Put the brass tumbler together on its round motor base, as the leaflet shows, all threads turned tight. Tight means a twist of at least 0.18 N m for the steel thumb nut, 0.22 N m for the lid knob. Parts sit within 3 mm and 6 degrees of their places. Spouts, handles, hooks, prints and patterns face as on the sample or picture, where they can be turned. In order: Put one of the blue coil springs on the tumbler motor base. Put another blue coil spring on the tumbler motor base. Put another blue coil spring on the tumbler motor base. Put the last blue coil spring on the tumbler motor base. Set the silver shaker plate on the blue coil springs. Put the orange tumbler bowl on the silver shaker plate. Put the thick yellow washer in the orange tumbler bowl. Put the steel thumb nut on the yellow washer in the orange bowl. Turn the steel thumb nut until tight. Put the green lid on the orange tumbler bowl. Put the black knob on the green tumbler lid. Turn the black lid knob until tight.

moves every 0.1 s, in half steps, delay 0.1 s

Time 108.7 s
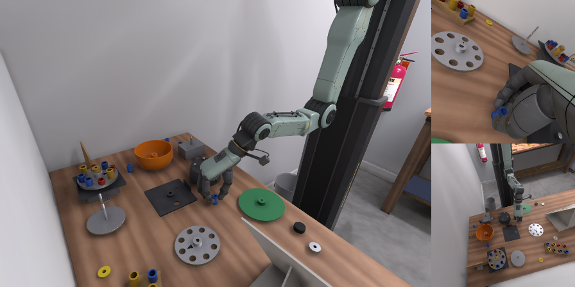C529 R504628394500600500403500475013t519539649i531570650m508572650r487548580e601577457

Rt501509498i500499499m500497499r500500498
R500498500i500501499r500500496
R500488502i499499499
R498474502i499498499m500496498r500500496
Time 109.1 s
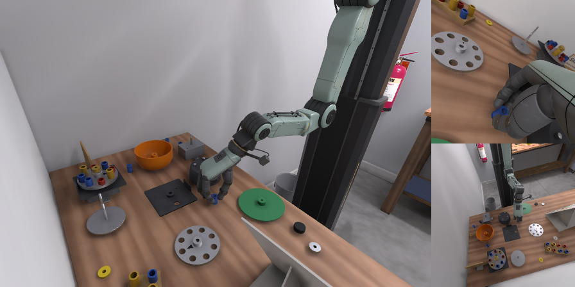C529 R504627394500600500403500475011t520541648i531570650m508572650r487548577e601577457

R495456507i499497499r500500497
R490438516r500500497
R486428527r500501497
R480426536t500507498r500501497
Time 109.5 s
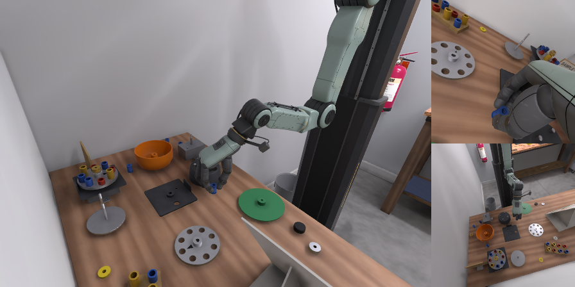C529 R502614398500600500403500475011t520541648i530570649m508572650r487548573e600577457

R470442550t501508497i500497499m500495498r500501497
R462462563t501509497i500496499r500501497
R456486576r500501497
R455502581t500508498r500501498
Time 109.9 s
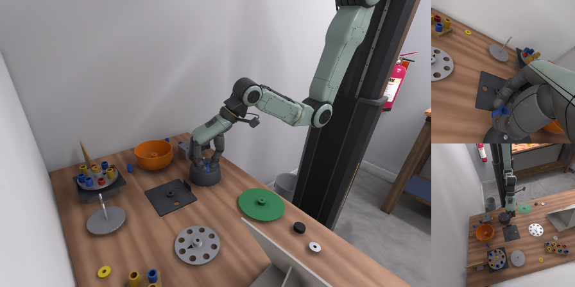C529 R494605411500600500403500475010t520542648i531570649m508572650r486550569e596576457

R456514576
R461518567i499497499r500502499
R471516547
R483510529
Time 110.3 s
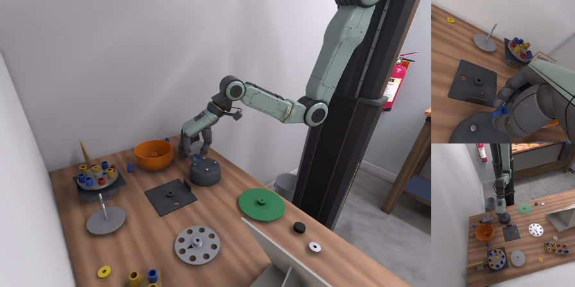C529 R486608425501600500403500475010t520541648i531569649m508572650r486551568e593576459

R494506513
hold
hold
hold
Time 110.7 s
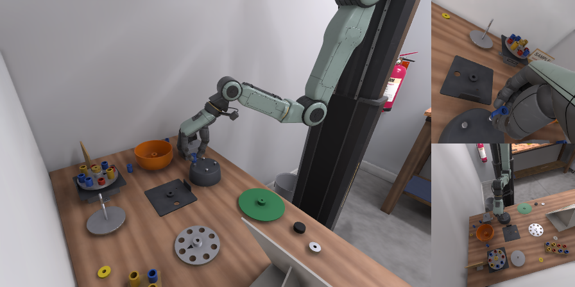C529 R485609428500600500403500475010t520541648i531570649m508572650r486552567e593576460

R504506497
R508514497
R506518497
R504520497
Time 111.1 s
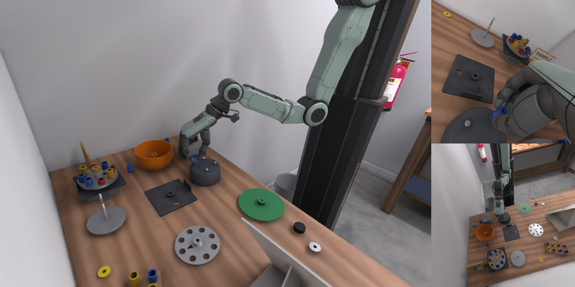C529 R485611427500600500403500475010t520541648i531570649m508572650r486552567e594576460

R502520500
R500516500
R500508500
hold
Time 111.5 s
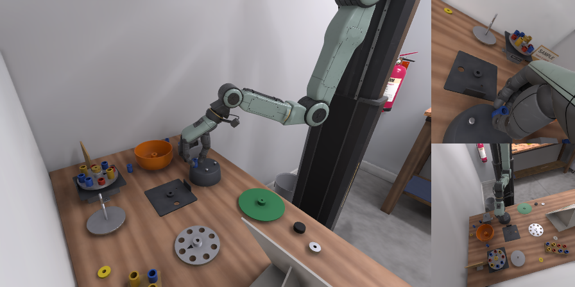C529 R486615427500600500403500475010t520541648i531569649m508572649r486552567e595576460

hold
Rt500506498i499498499
Rt500502500i500499500m500499500
Rt500499500i500501500m500501500
hold
Rt500499500i500501500m500501500
Ri500501500m500501500
Rt500497500i500503500m500503500
Rt500493500i500509500m500508500r500498503
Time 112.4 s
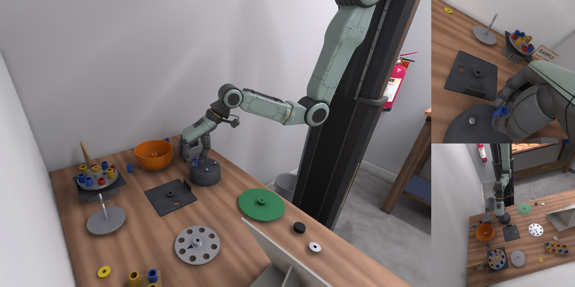C529 R486615427500600500403500475014t520539649i531571650m508574650r486552567e595576460

R500500500t500491500i500511500m500510500r500497507
Rm500506500r500497508
Rr500498508
Rr500499506
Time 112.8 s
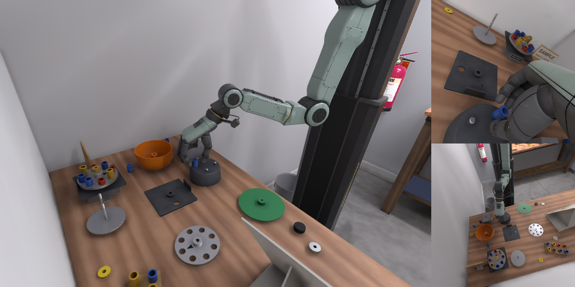C529 R486615427500600500403500475033t520530648i531582649m508583650r487549575e595576460

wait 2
Rr500500501
hold
R500498500
R500486500
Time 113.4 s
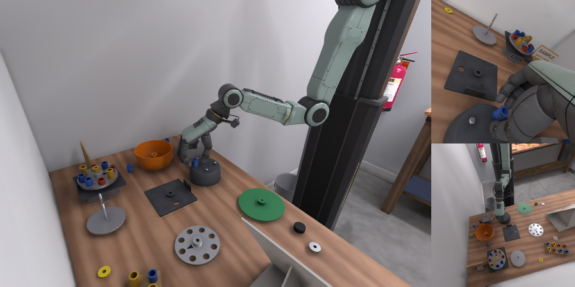C529 R486615427500600500403500475033t520530648i531583649m508583650r487548580e595576460

R500472502
R496452513500496500500
R489436530500492500500
R477444557500486500500
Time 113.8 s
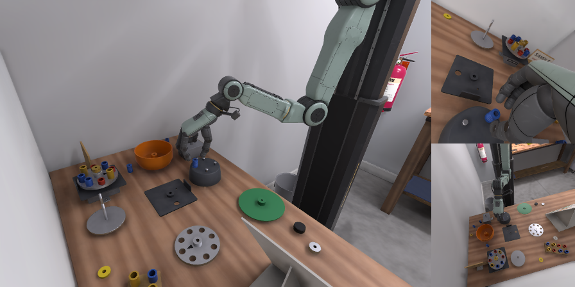C529 R485605430500600500404500472033t520530648i531583649m508583650r487548580e592576460

R469464578500482500500
R463480591500480498500
R463490595500480498500
R463496595500480500500
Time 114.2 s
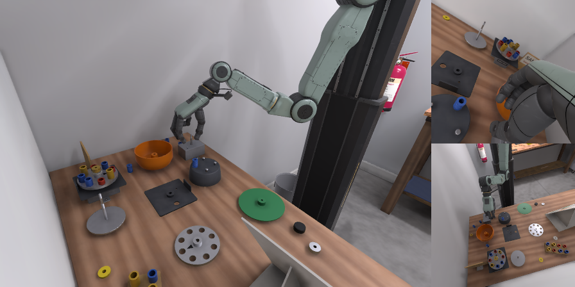C529 R478600447500600499409500460033t520530648i531583649m508583650r487548580e585574463

R463498595502480500500
R463500595502480500500
R465506593500480500500
R469526582500480502500
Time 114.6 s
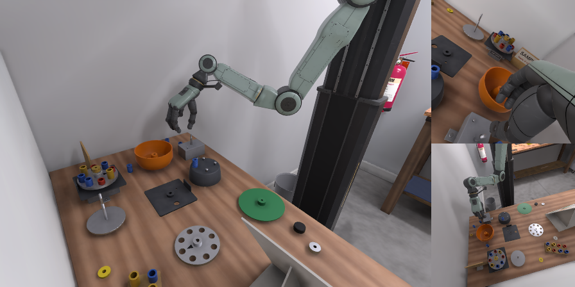C529 R469600470500600499417500444033t520530648i531583649m508583650r487548580e571569474

R475548567502482502500
R483568545502482500500
R490574526500484500500
R496562511500488502500
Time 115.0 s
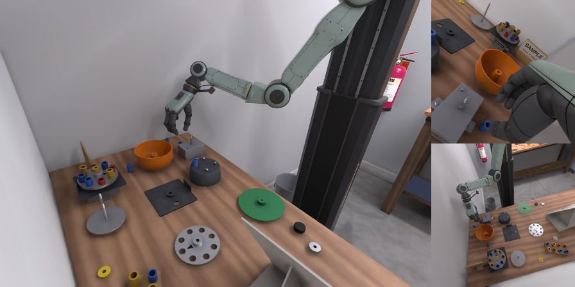C529 R465612481501600499425500434033t520530648i531583649m508583650r487548580e565566479

R498538502502492502500
R500518500
hold
hold
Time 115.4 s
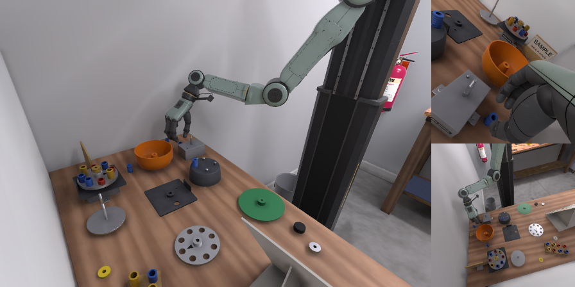C529 R464619482500600500429500430033t520530648i531583649m508583650r487548580e564565480

hold
R500508500
R500518500
R500528500
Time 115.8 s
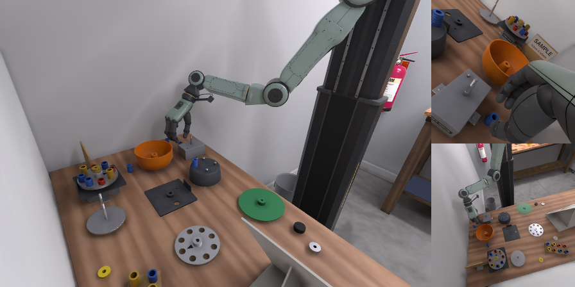C529 R464621482500600500429500430033t520530648i531583649m508583650r487548580e564565480

R500534500
R500528500
R500518500
R500508500
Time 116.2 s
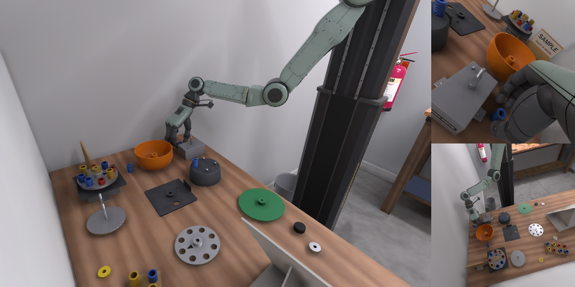C529 R464627482500600500429500430033t520530648i531583649m508583650r487548580e564565480

hold
hold
Rt500503500i500498500m500497500
Rt500504500i500497500m500495500
Rt500504500i500497500
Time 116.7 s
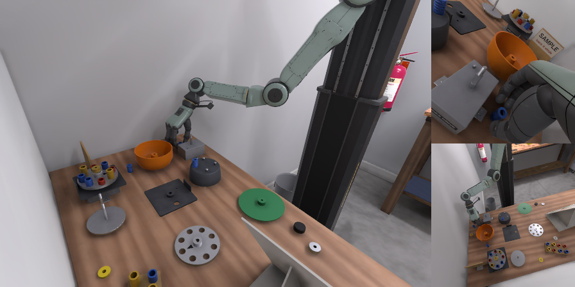C529 R464627482500600500428500430029t520532648i531581649m508580650r487548580e564565480

Rt500504500i500497500m500495500
Rt500504500i500497500m500495500
Ri500497500m500495500
Rt500503500i500496500m500495500
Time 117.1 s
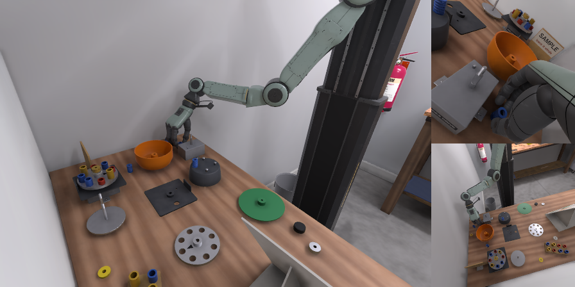C529 R464627482500600500428500430021t520536648i531578650m508575650r487548580e564565480

Rt500503500m500495500
Rt500504500i500496500m500495500
Rt499499500i500496500m501500500
Rm500501500
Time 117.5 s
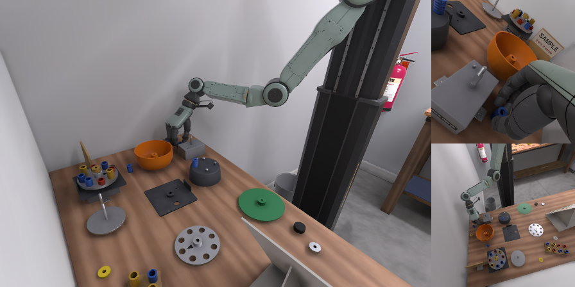C529 R464627482500600500428500430014t520538649i531574650m508570650r487548580e564565480

Ri500496501
Ri500496501
Ri500495500
Ri500493499
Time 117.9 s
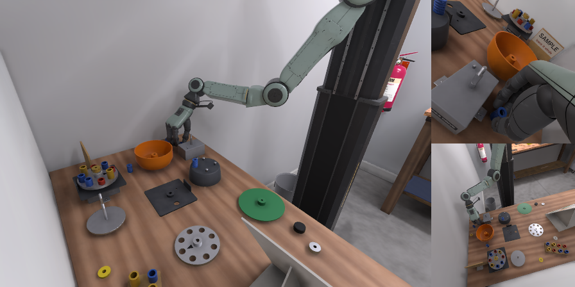C529 R464627482500600500428500430015t519537649i531570651m508572650r487548580e564565480

Rt501504499i499497499m500498499
Rt501508499i499497499m500497499r500501497
Rt501507499i499499499r500500496
R502492500i499497499
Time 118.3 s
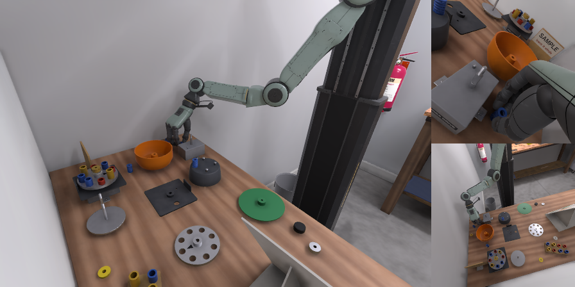C529 R464627482500600500428500430012t519538649i531568650m508570650r487549578e564565480

R502480500t501506499m500497499r500500497
R503462495t501507498i499495498r500500497
R506440489500504500500r500500497
R513422484500510500500r500501497
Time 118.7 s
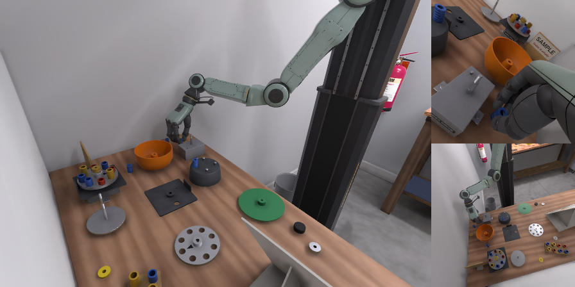C529 R465621482500600500428500430011t519538649i531568650m508570650r487549574e565565480

R516408477500516500500t501508498m500497499r500501497
R520406472500520498500t501509497m500496498r500501497
R523408470498520498500t501510497i499495498r500501497
R530426461498520500500
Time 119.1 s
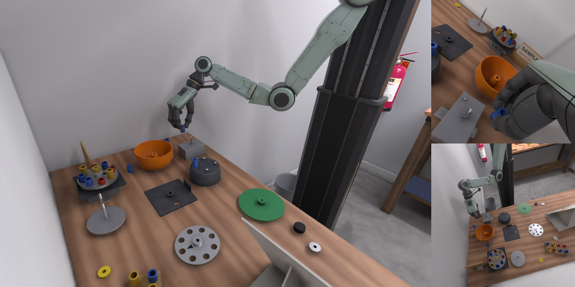C529 R470598475499600500419500442010t519539648i531568650m508570649r487550570e570568475

R542452446500520498500r500501498
R553480430500520498500m500495498r500501498
R558506423500520500500
R560526421500520500500
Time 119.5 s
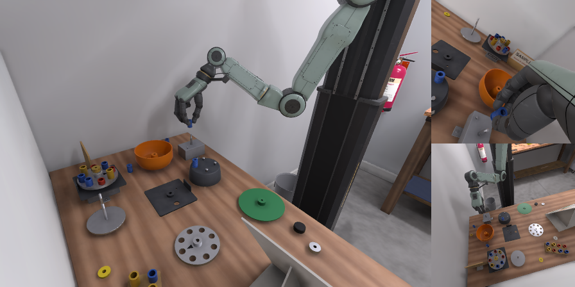C529 R479592463499600500411500454010t519539648i531567650m508570649r487551568e578572470

R558536423500520498500
R558540423498522498500
R558540423498522500500
R557540428500520500500
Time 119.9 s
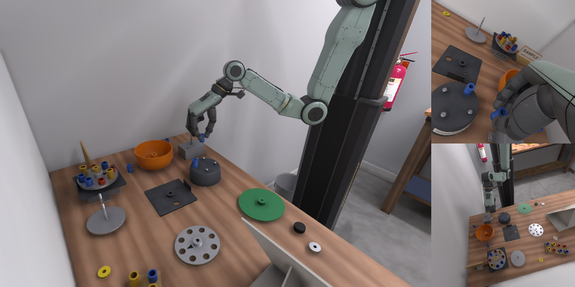C529 R494601444500600500404500471010t519539648i531567650m508570649r487551567e600577463

R553538430500518500500
R543530442498514500500
R528520463498510500500
R515512481
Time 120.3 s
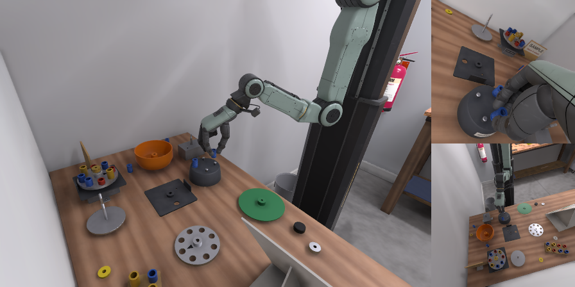C529 R503608432500600500402500482010t519539648i531567650m508570649r487551567e610578464

R505504493498502498500
Rt500508498i499496499m499496498r500501500
R500500500500500500500t500506499i499497500
Rr500500501
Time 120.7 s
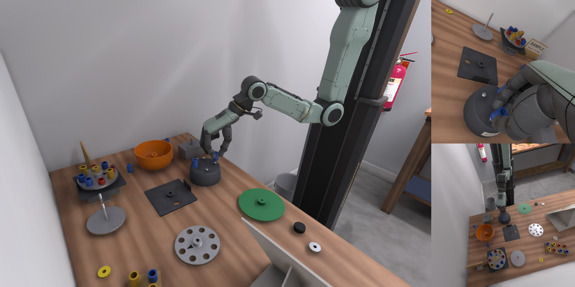C529 R504608431500600499401500483010t519539648i531568650m508570649r486552567e611578464

Rm500497499
R500504500
R498510498
R498518498
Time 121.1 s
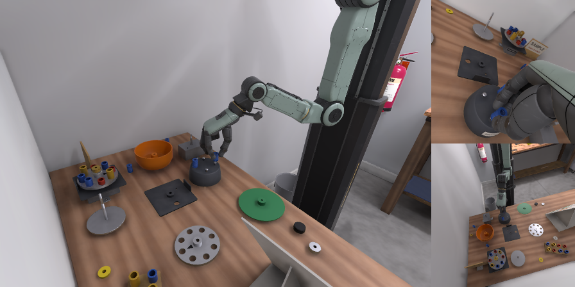C529 R504609431500600500401500483011t519539649i531568651m508570649r487551568e612578464

R500520500
R500520500
R500518500
R500512500
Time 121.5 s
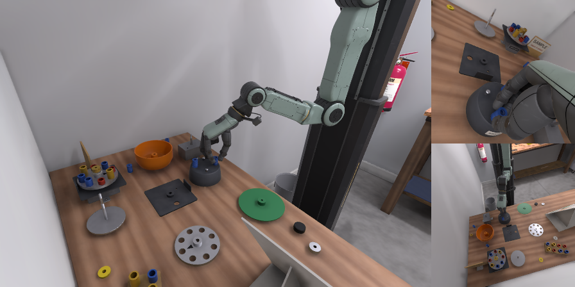C529 R504614430500600500401500483011t519539649i531568651m508570649r487551568e612578464

hold
Rt500508498
Ri499496498m500496498
Rt500510497i499495498m500495498
Rt500505499i500498499m500498499
Rt501500500i500500501m500500501
Rt500499500i500501500m500501500
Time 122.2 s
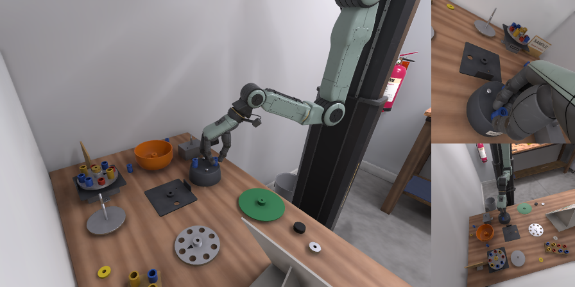C529 R504614430500600499401499483010t519539649i531567650m508570649r487551568e613578465

Rt500499500i500501500m500501500
Rt500499500i500501500m500501500
Rt500499500i500502500m500502500
Rt500495500i499506500m500505500
Rt500492500i499511500m500509500r500498505
